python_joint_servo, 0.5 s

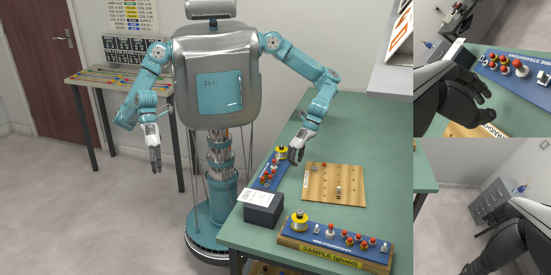R joints 31 35 -13 118 30 -96 26, 492 -283 1021, 0 0 -100, 100 0 0, 96, tips 15 -12 123, 21 106 124, 4 106 125. L joints 21 54 -30 109 70 -58 -26, 422 255 895, 0 0 -100, -58 81 0, 18, tips 15 -30 124, 24 -64 126, 6 -63 125. Torso joints 370. Base. Camera 1696 -190 1778, -87 6 -49, 12 99 -7
right.servo_j([0.536, 0.609, -0.229, 2.066, 0.532, -1.678, 0.453])
right.gripper.move(0.096)
right.move_thumb(0.015, -0.012, 0.123)
right.move_index(0.021, 0.106, 0.124)
right.move_middle(0.004, 0.106, 0.125)
left.servo_j([0.363, 0.949, -0.521, 1.895, 1.222, -1.019, -0.459])
left.gripper.move(0.018)
left.move_thumb(0.015, -0.030, 0.124)
left.move_index(0.024, -0.064, 0.126)
left.move_middle(0.006, -0.063, 0.125)
torso.move(0.370)
base.move(0.000, 0.000, 0.000)

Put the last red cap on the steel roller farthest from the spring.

left.servo_j([0.375, 1.054, -0.471, 1.677, 1.649, -1.179, -1.139])
left.move_thumb(0.015, -0.031, 0.124)
left.move_index(0.024, -0.063, 0.126)
